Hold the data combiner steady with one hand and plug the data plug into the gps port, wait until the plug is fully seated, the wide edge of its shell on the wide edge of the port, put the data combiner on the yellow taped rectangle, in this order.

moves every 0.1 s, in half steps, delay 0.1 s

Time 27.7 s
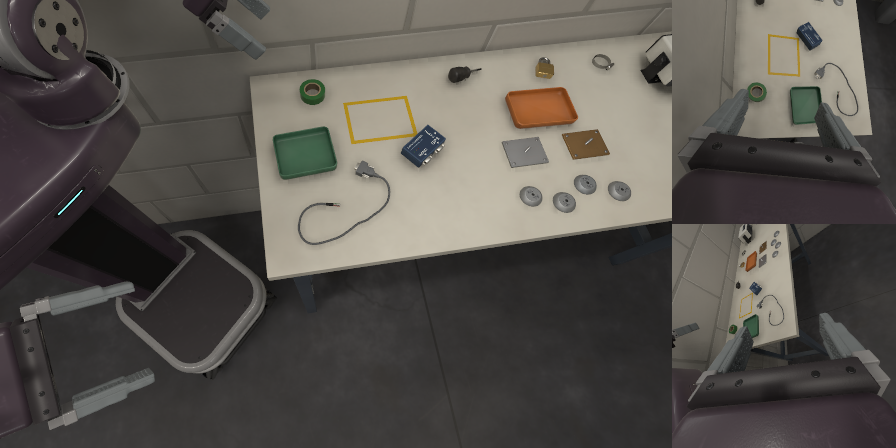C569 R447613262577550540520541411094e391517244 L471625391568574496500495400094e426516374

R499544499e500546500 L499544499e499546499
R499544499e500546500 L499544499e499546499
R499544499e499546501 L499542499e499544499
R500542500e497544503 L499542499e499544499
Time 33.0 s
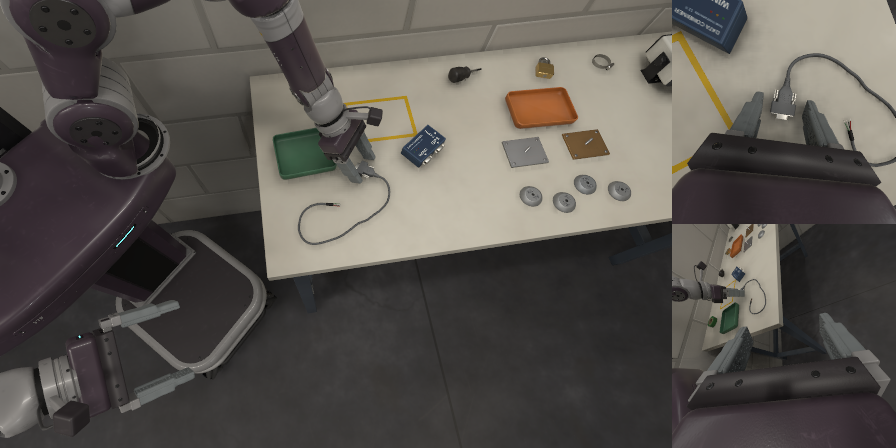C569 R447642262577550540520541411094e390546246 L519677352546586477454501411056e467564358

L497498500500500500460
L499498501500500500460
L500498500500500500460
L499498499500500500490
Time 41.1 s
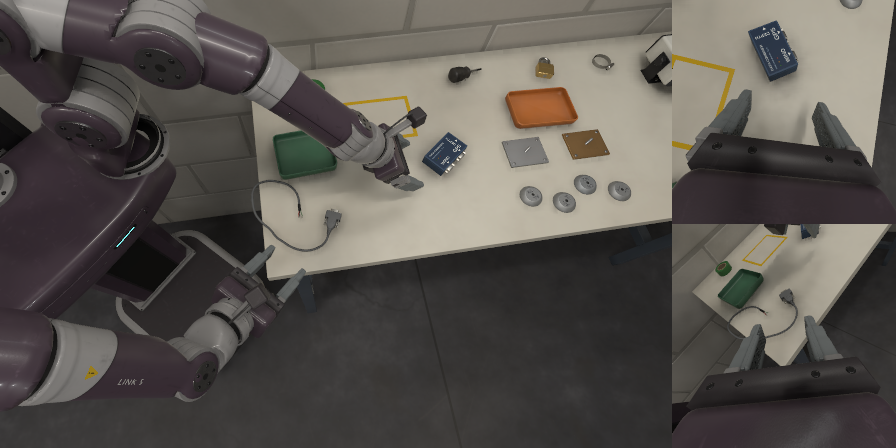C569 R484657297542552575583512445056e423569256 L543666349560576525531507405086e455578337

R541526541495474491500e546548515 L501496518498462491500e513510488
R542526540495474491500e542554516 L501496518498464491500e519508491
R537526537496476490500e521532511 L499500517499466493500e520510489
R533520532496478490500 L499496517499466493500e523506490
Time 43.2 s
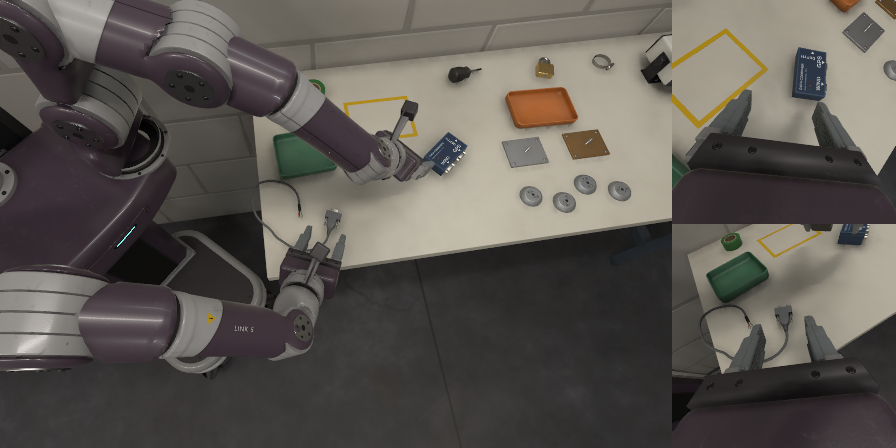C569 R499667311523553582596499473056e436589263 L544666356550571550571500430086e465580333

R506518530 L547508486500496500500
R507520534501500501500 L550508486
R506518533 L544510492
R505514528 L534512499499498499500
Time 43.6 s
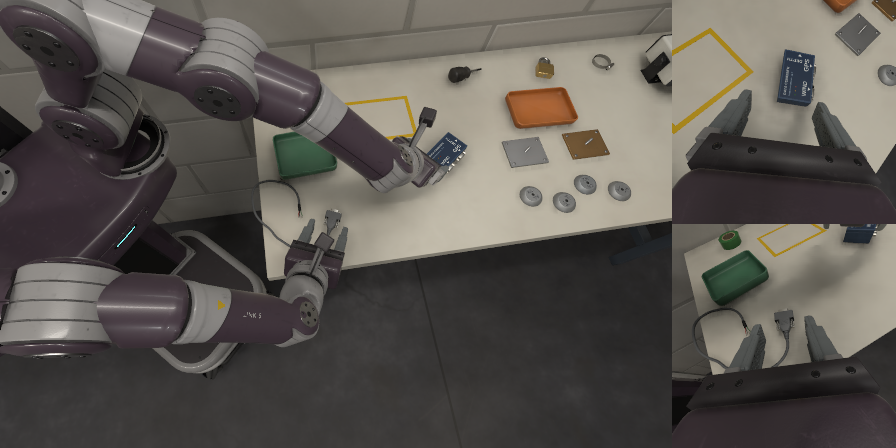C569 R500671318521553582597500475056e437594267 L554668354548571552573501431086e473586331

R503512524 L522514507
R503510521501500499500 L517518512
R502510520 L516520515
R502510520 L514520515
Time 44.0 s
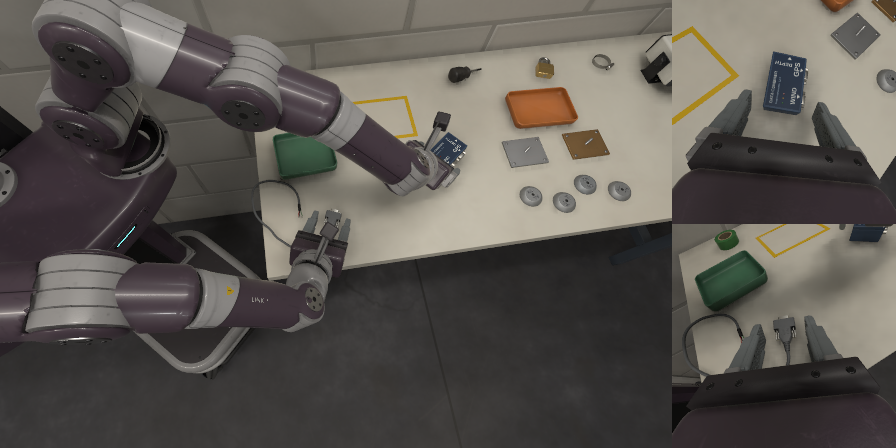C569 R502674323521552583597500475056e438598270 L560672355547571552574501432086e477591332

R502510517 L511516515
R501506513 L507514513
R498502507 L504506507
hold
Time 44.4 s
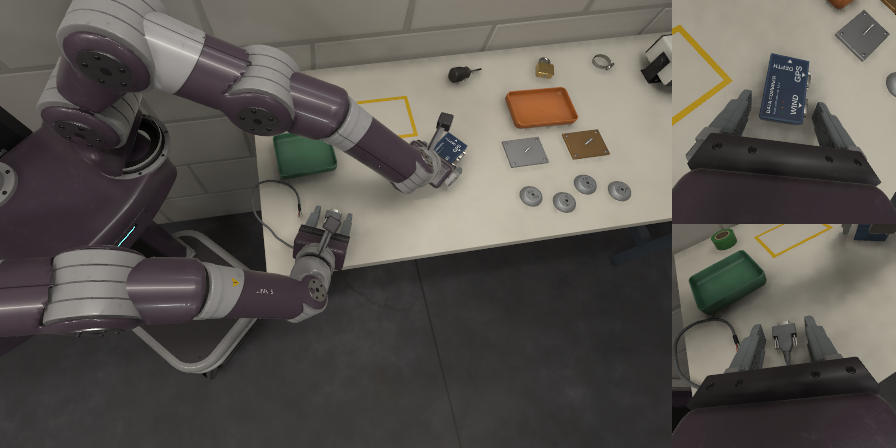C569 R503676326521552583597500475056e438601271 L562676358547571552573500432086e479594334

R497498500
R497498500500500500460 L497496500501500499460
R497498500500500500460 L497496500500500500460
R497498500500500500460 L497498500500500500460
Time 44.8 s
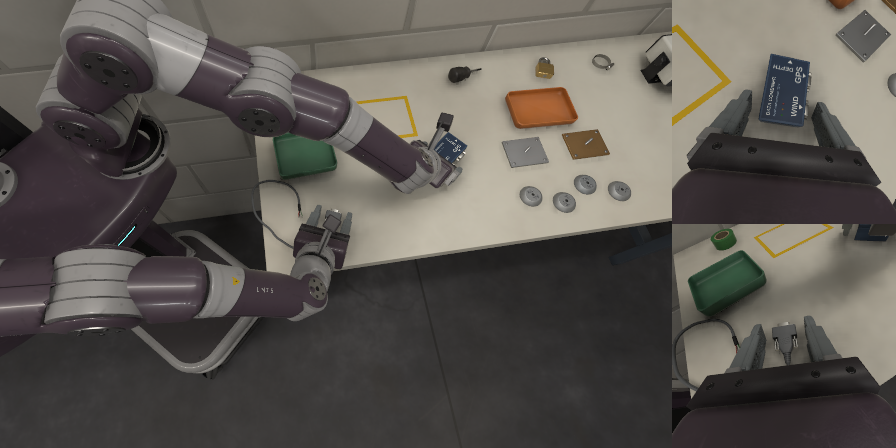C569 R503676327522552583597500475032e438601271 L562676358548571552573500432063e479594333

L497498500500500500490
L497498500500500500490
L497498500500500500490
hold
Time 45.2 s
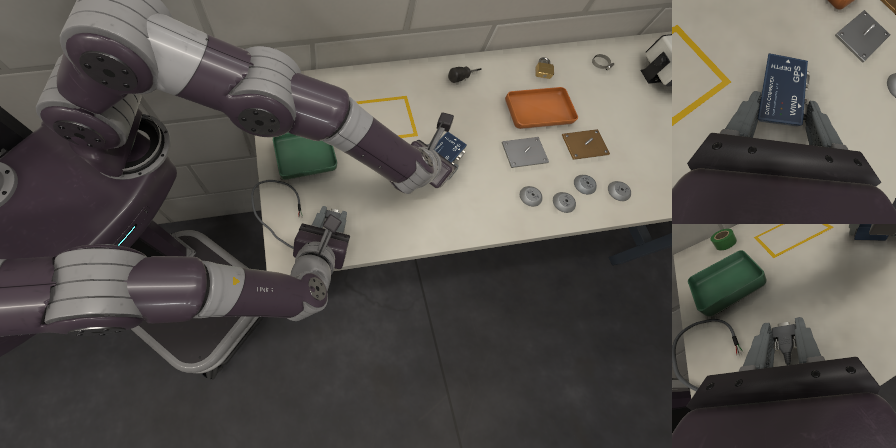C569 R503676327521552583597500475032e438601271 L562676358548571552573500432063e479594333

hold
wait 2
L496476501501502501500
L494454500501504501500
L489442500499514501500
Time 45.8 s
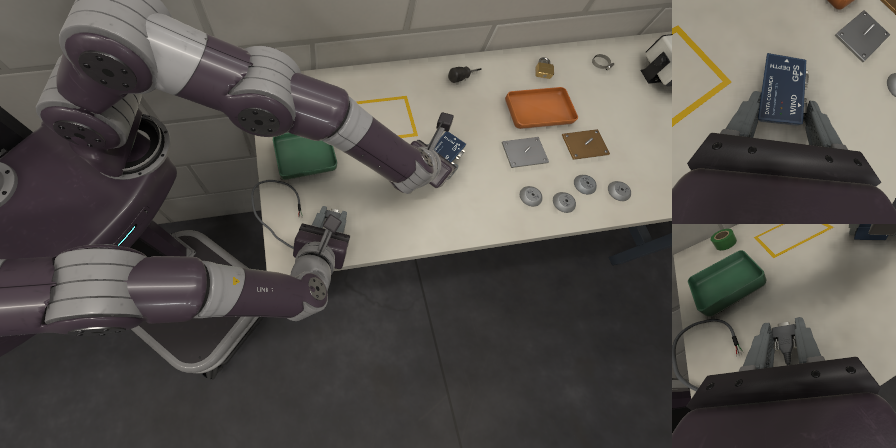C569 R503676327521552583597501475032e438601271 L562673359548571551572501431062e478591334

L477452499498526504500
L469470502500534506500
L467486500500536506500
L466494499500538506500
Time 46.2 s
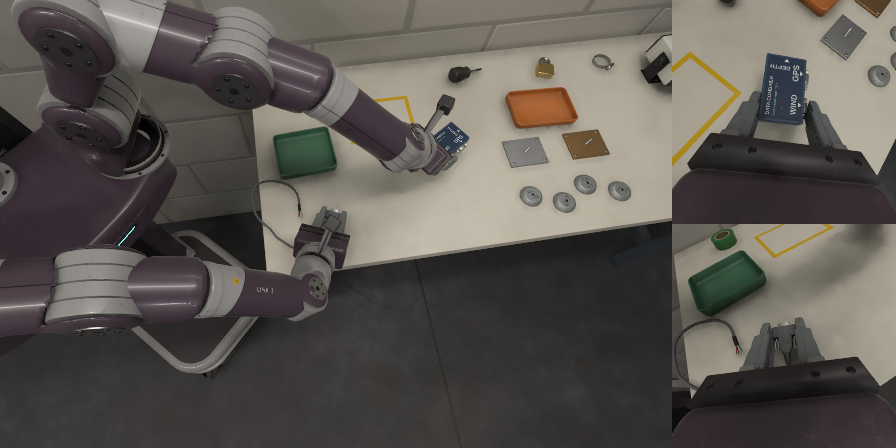C569 R503676327521552583597500475032e438601271 L558666359555573541558502419062e470581338

L466496499500538506500
L463496499500538506500
L462496497500538506500
L463496496498538504500
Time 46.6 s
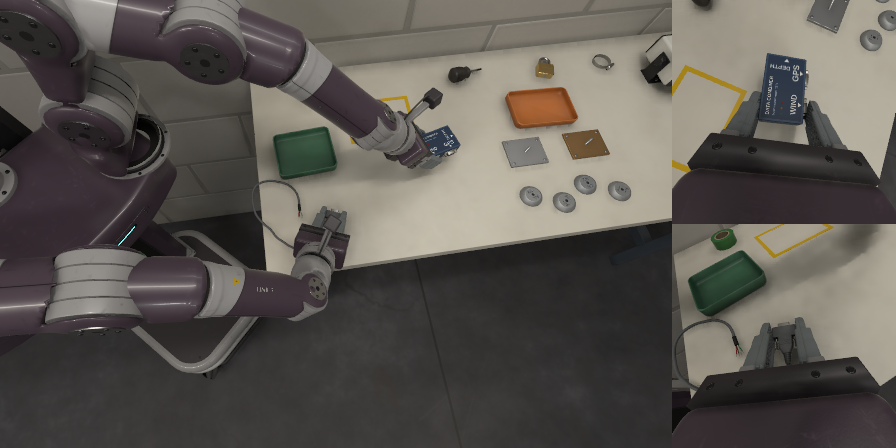C569 R503676327521552583597500475032e438601271 L551666358561575525533504406062e463576342

L462496494498538504500
L458496493499540501500
R497496500 L456498491499540501500
R499486499500502500500 L455498490497540500500
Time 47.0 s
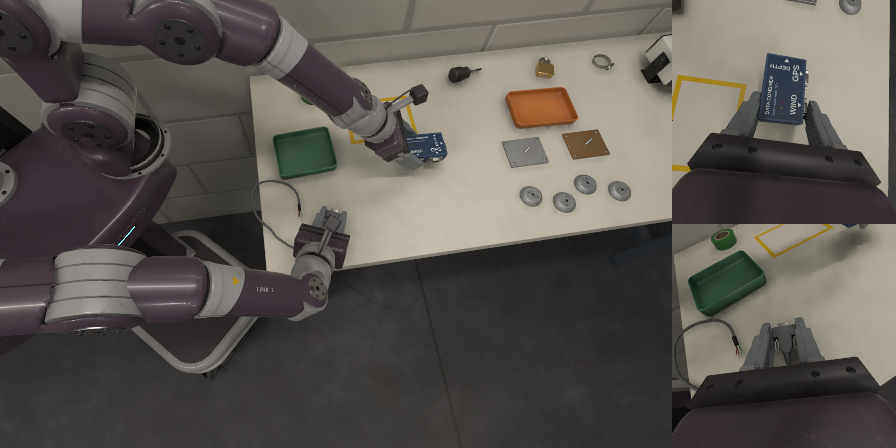C569 R503676327521552583597500475032e438601271 L543666357564576506506503400062e455574346

R503476500500504500500e500492500 L455498487496538498500e477494519
R510478502500510500500 L452498487497538497500
R520490504499518499500 L454498485497538497500
R525498504499524499500 L450500484496538496500
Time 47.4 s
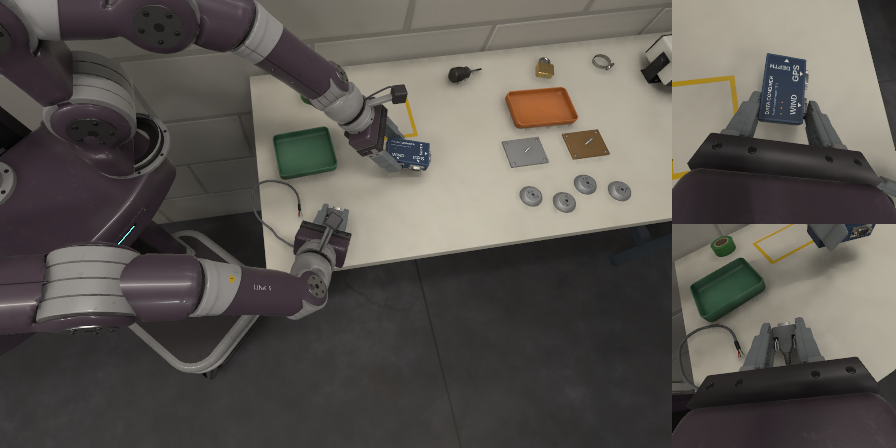C569 R505673327526552581595501470032e437598272 L534666355564576487478502402062e449573349

R528500504499526499500 L448500482496538496500
R531498504500528497500 L448498482495540494500
R528500504501526499500 L451500483496538496500
R525500504500524500500 L457510486496534496500
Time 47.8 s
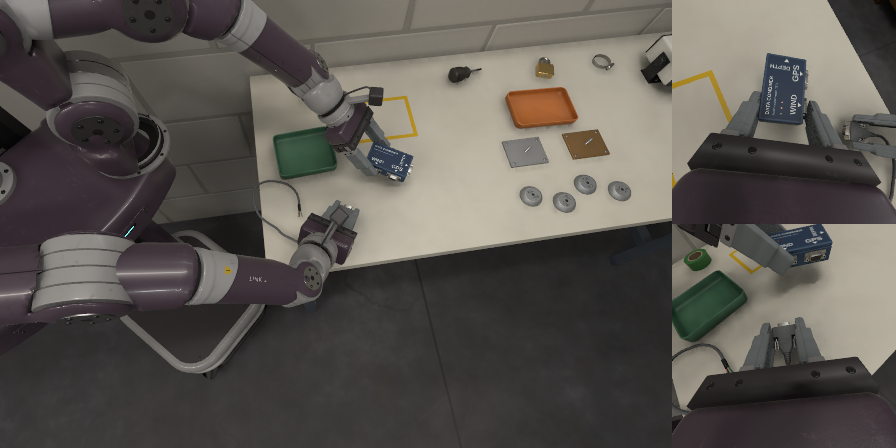C569 R511673328540552575588500453032e436598275 L524666351560573467452500412062e446572352

R524500505499520499500 L464522487496526496500
R522502512499514499500 L478532493497516497500
R522506518500510500500 L492538497
R516506518 L497534500
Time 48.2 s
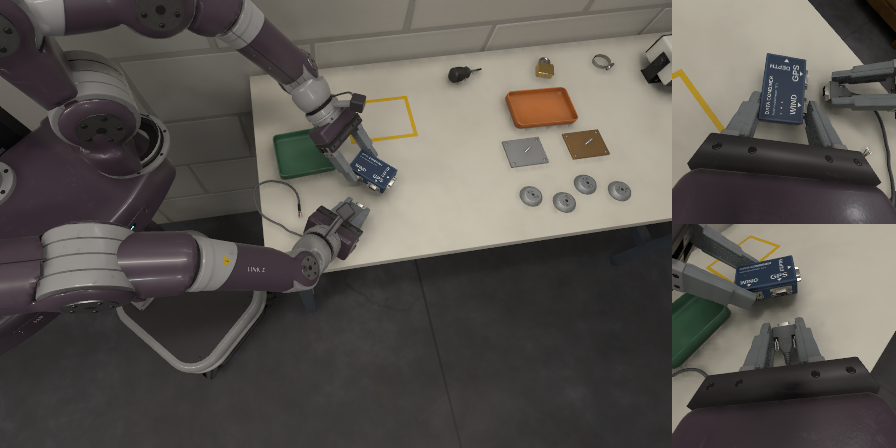C569 R516674330549553570582500443032e436600278 L519672349556571457439500421062e449577356

R511502515 L497522500
L494508500
R499496501 L496500498
hold
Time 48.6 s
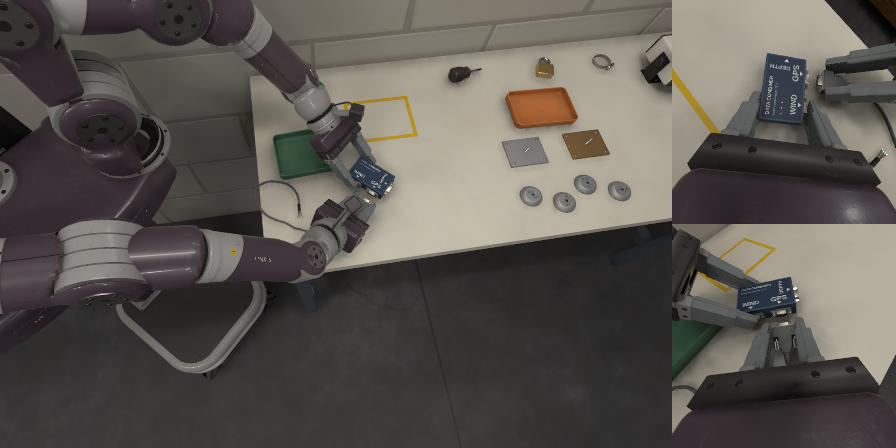C569 R519675333550552569581500441032e436602279 L518676349556571457439500421062e450579357

hold
hold
R498498504503500497500
R502498509
R502498511504498499500
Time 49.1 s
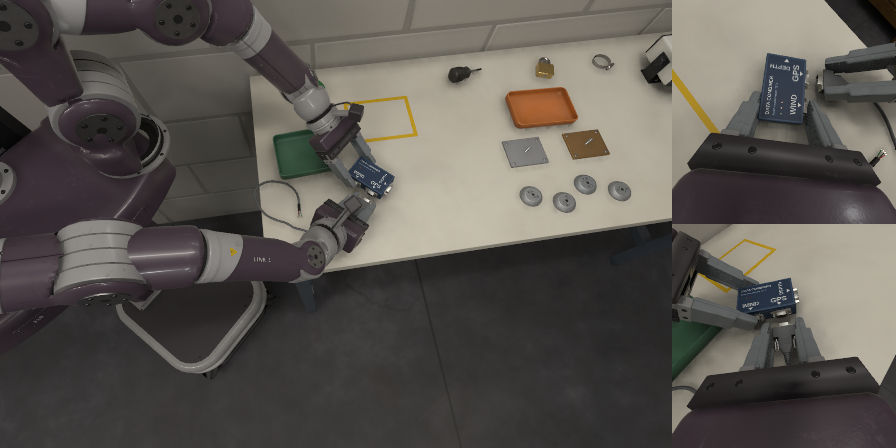C569 R519675333551551569581500441032e436604280 L518676349556571457439500421062e450579357

R504496510
hold
hold
hold
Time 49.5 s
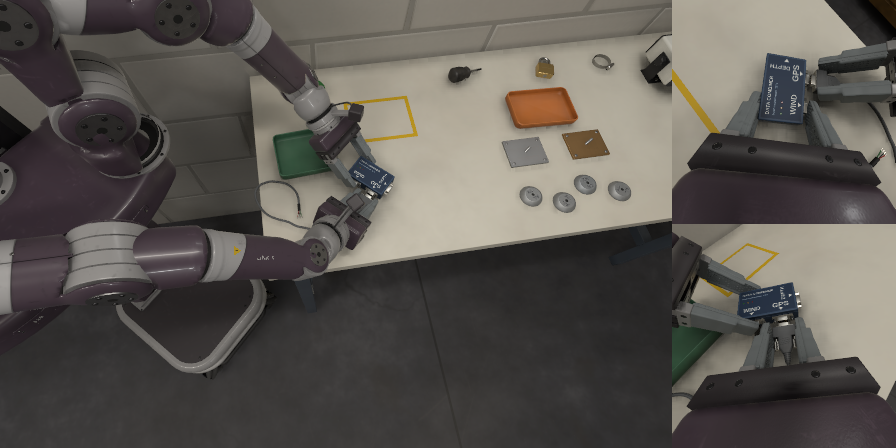C569 R520675335550550571581500442032e436605280 L518676349556571457439500421062e450579357

R499496501
R500496503501500501500
R501496504
R501496507
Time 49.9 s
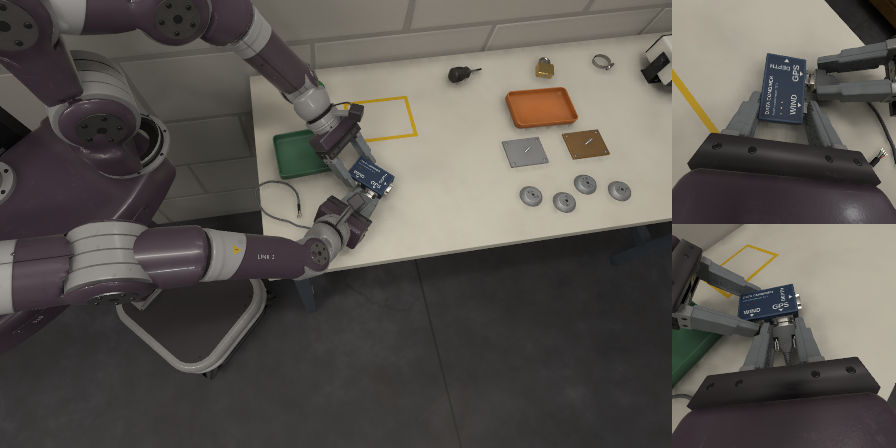C569 R520675335550550571581501442032e437606280 L518676349556571457439500421062e450579357

R502496509
R502496509
R504494510
R504494510
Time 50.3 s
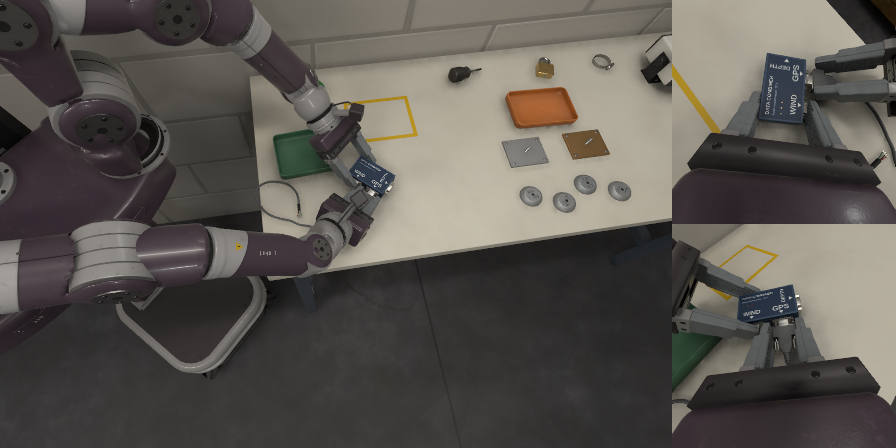C569 R521675337550551570581501442032e437607281 L519676350557571458440501420062e450579356

hold
hold
hold
R502494511
R506494516
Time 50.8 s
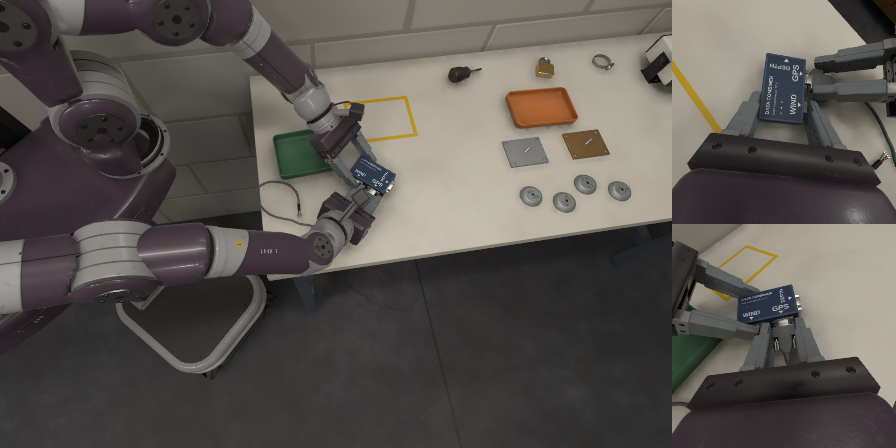C569 R522675337549551570581501442032e437608281 L519676350557571459441501420062e450578356

R506494519
R506494519
R508494520
R508494520
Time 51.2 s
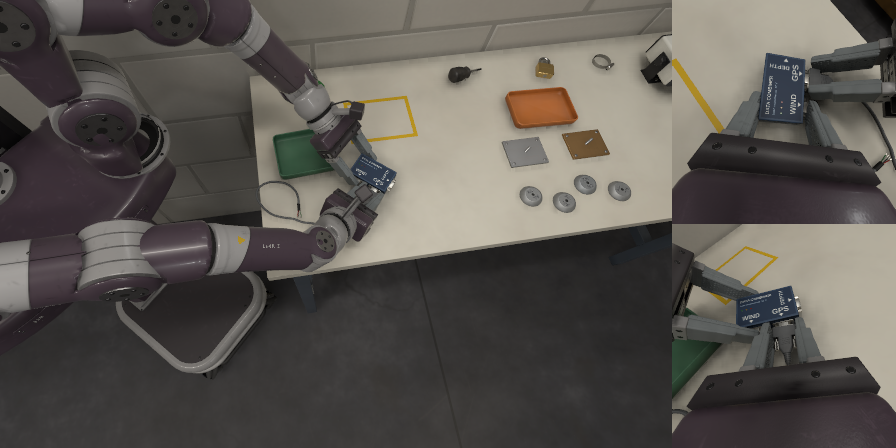C569 R523675339549551570581501442032e437610282 L520676351558571460442502419062e450578356

hold
hold
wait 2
R497494508
R492494500
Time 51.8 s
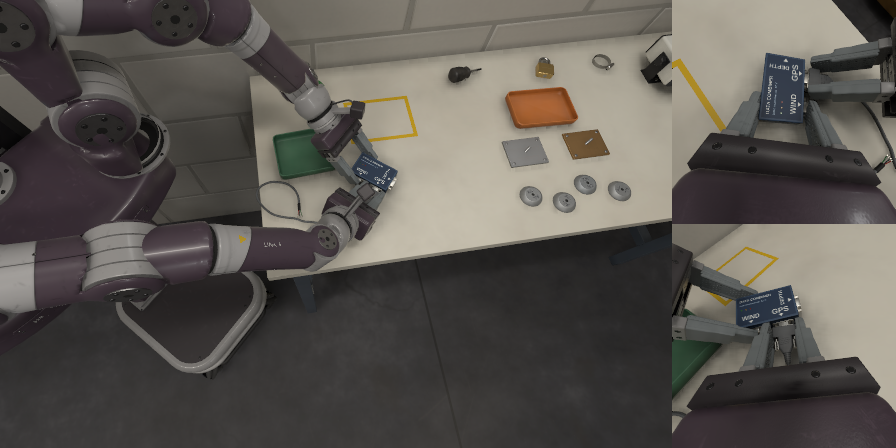C569 R524675339549551570582501442032e437611282 L520676351558571461442502418062e450578356

R487494495
R489494494
R490494495 L493502493
R492494497
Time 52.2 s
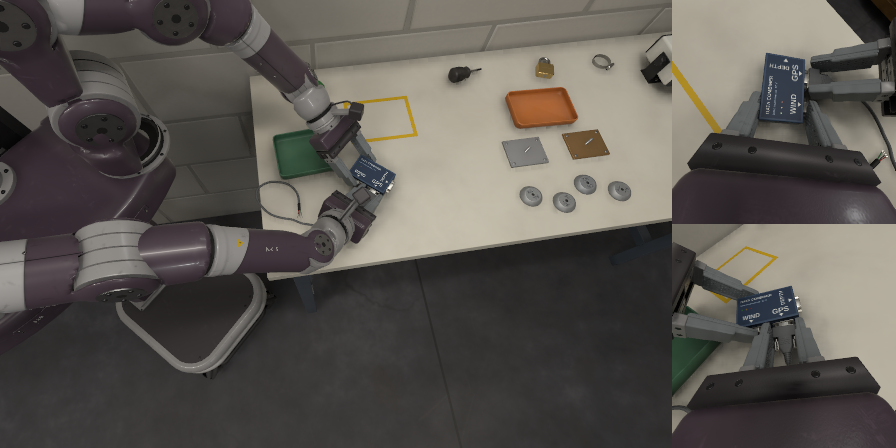C569 R522675337550551570581501441032e437608281 L519676349557571457440500420062e450578357

hold
hold
R497496503
R498496504
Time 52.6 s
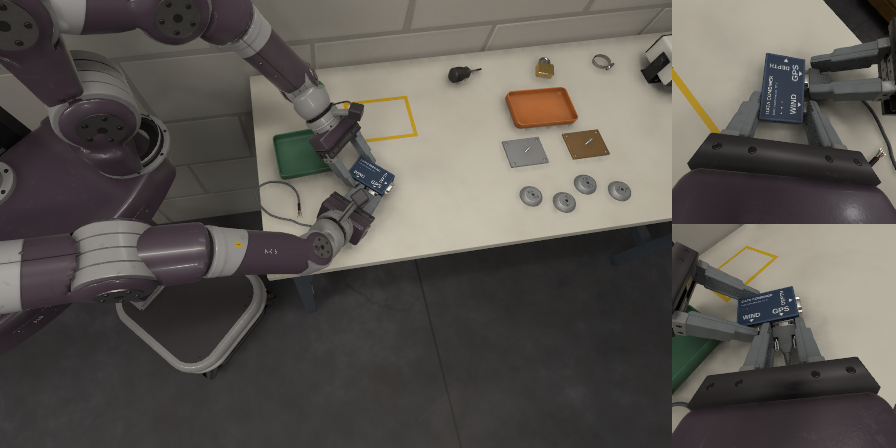C569 R522675337550550570581501442032e437608281 L518676349556571457439500421062e450578357

hold
R498494504
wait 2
R497496503501500499515
R497496503501500499507
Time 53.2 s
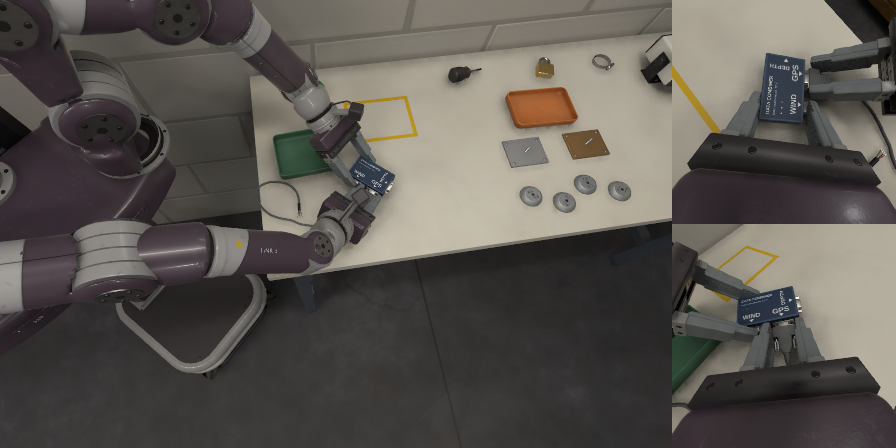C569 R522675337550551570581501442032e437608282 L519676349556571457439500421062e450578357

hold
R497498500
hold
hold
hold
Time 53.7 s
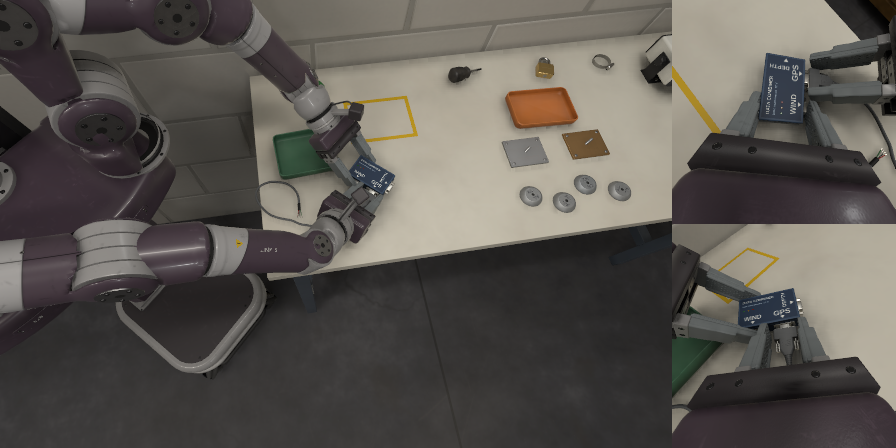C569 R522675338550550571581501442039e437608282 L519676349556571457439500421062e450578357

hold
R488490487
R478480474500500500536
R475468464
R470464459 L497498497
